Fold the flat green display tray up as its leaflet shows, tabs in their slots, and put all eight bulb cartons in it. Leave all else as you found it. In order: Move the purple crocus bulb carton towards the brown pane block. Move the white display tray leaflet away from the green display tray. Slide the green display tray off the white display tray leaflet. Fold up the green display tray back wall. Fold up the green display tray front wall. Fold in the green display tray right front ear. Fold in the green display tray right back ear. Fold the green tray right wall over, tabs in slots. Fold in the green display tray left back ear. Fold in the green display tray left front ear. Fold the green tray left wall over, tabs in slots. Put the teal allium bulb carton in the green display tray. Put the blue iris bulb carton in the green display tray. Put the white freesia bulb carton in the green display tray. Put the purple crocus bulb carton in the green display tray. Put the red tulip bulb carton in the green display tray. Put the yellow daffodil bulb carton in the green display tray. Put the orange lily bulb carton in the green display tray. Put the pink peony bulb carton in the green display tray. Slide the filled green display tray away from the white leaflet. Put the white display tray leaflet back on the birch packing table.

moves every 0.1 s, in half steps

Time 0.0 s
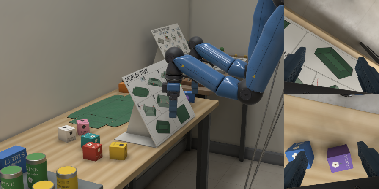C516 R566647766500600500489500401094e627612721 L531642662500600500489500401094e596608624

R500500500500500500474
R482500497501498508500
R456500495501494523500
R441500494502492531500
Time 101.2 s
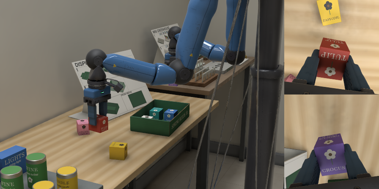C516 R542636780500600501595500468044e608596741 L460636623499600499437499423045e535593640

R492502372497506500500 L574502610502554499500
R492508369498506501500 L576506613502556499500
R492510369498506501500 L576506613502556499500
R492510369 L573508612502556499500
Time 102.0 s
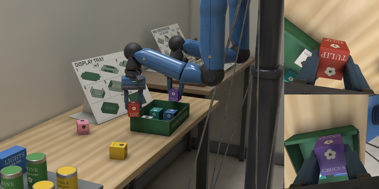C516 R538640724500600501592501460044e614596747 L492638672499600499400499495045e564596644

R498502450 L575508611502556499500
L574508614502556499500
L574508614502556499500
L558506589502544499500
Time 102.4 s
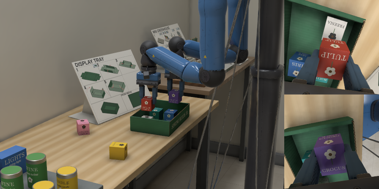C516 R538640721500600500591500459044e612596747 L508640696499600499407499536045e564596641

L528502541
R502500499 L507500510503506498500
hold
hold
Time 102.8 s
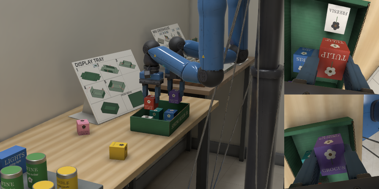C516 R538640720500600500591500459044e613596747 L510640699500600500409500541045e563596641

hold
R500532500 L501532502
R498564501 L501564502
R500576500 L500574500
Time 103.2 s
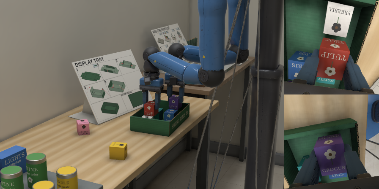C516 R538649721500600500591500459044e613596747 L510650699500600500409500541045e564596641

R500570500500498500500 L499570498
R500550500 L500550497
R500528500500500500500 L502526499
L501510502
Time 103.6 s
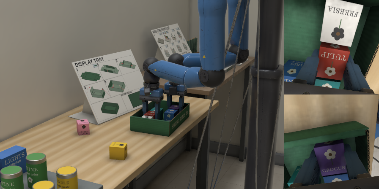C516 R538659721500600500592500460044e613596747 L510659698500600500409500541045e564596640

R500502500
hold
hold
R500498500500500500513 L499498498498498501513
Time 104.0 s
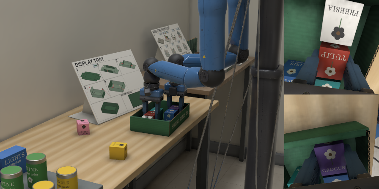C516 R538659721500600500592500460044e613596747 L510659699500600500409500541045e564596640

R500496500
L500496500500500500500
R500496500
L500496500
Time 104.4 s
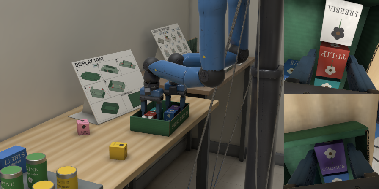C516 R538659721500600500592500460057e613596747 L510659699500600500408500540058e564596640

R500490500 L500490500
R500458500 L500456500
R502426506500502500500 L500424493500496500500
R504428539502512503500 L487430462500478500500
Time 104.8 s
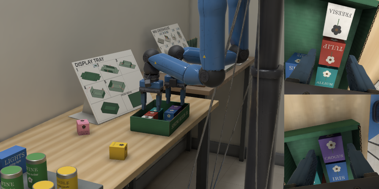C516 R538648722499600500591500458057e614596747 L509647697499600500407499537058e564596640

R508450578504524505500 L475454429500460500500
R511476606503532508500 L468480409500448500500
R510496622504536509500 L465498402500442500500
R512504630504540509500 L462504399500440500500
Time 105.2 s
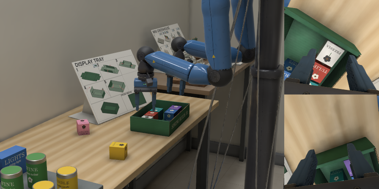C516 R540643746494600503578506437057e622595745 L502644677500600501400500498058e571595639

R512502630504540512500 L462504399497440500500
R512502628504538512500 L461504400497442500500
R512504630504540512500 L459504398498442501500
R508504631503540510500 L461504397498440501500
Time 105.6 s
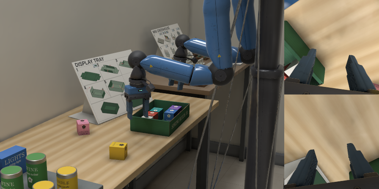C516 R542644774486599506555513417057e623594736 L494644655500600501411500455058e573595644

R501504629501540512500 L461504397498440501500
R481502626501542514500 L462504399497440500500
R458502621501546514500 L461504400497440500500
R430504607501544514500 L459504398498442501500
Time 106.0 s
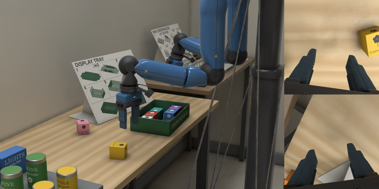C516 R536645800479597511524516404057e610596739 L485645633500600500439500421058e565596647

R408504591498542514500 L461504397498442501500
R394502576496542515500 L461504397499440498500
R388500568496540515500 L464504405499444498500
R386500564495538516500 L478502439498464501500
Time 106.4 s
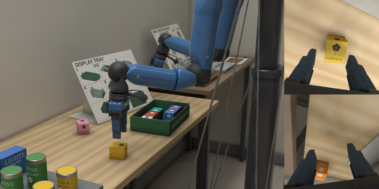C516 R513645817472595515493514401057e592595754 L478646612500600500476500403058e552596643

R386500564495538516500
R386502564493538518500 L500500497
R386502564493536518500
R389500565493536518500
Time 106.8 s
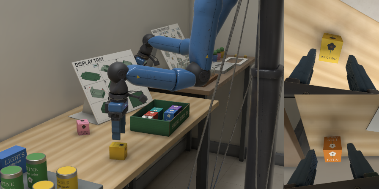C516 R488646831465592519465506407057e573587768 L477646612499600500478500402058e551596643

R394500558493534518500
R433498534496522511500
R476496511
hold
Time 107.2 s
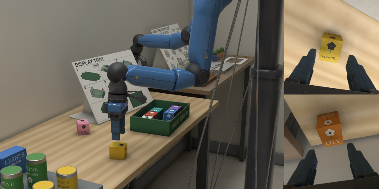C516 R476646837463590521452500412057e561578777 L477646611499600500478499402058e551596643

R503498500500500503500
hold
hold
hold
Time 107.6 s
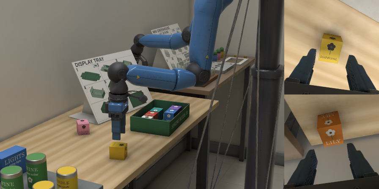C516 R476646837462590520452500412057e561578777 L477646611499600500478499402058e551596643

hold
R499500498
R497500500 L500500500
hold
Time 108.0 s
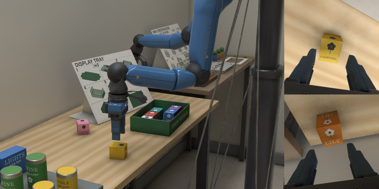C516 R476646837462590520452500412057e561578777 L477646611499600500478499402058e551596643

R500500500 L498498501
hold
hold
R500544497502498499500 L498546501502502499500
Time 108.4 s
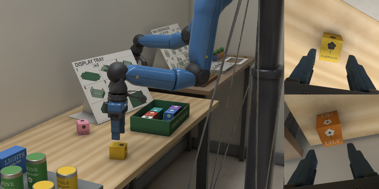C516 R476647837461590521452500412057e561578777 L477647612499600500478499402058e551596643

R501582492502494499500 L496586505500504497500
R500568493 L496570505
R500534497 L498534501500500500500
R502512499 L500512500
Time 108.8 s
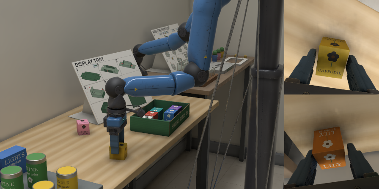C516 R476660836462590520455501411057e557574780 L476660612501600500477500403058e550596642

R503502500 L503504500
hold
hold
R500500500
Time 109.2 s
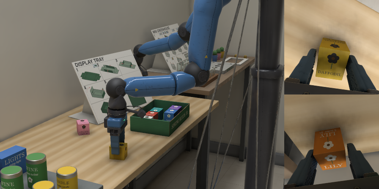C516 R476660836461590520455501411057e557574780 L476660612500600500477500403058e550596642

hold
R500500500500500500480 L500498500500500500480
hold
hold
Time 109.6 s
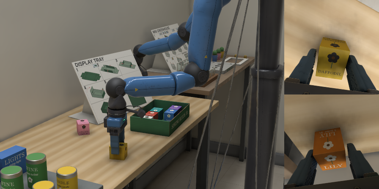C516 R476660836462590520455501411057e557574780 L476660612500600500477500403052e550596643

hold
hold
hold
R500476500 L500478500500500500492
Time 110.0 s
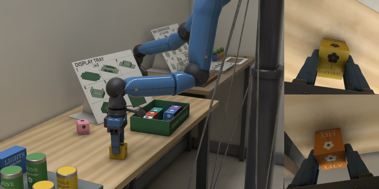C516 R476659836462590520455500411048e557574780 L476660612501600500477500403045e550596643

R500436500 L500436500
R503406498 L501406502500498500500
R516398491499496498500 L507398510500494500500
R538412477499486496500 L520412527500484500500
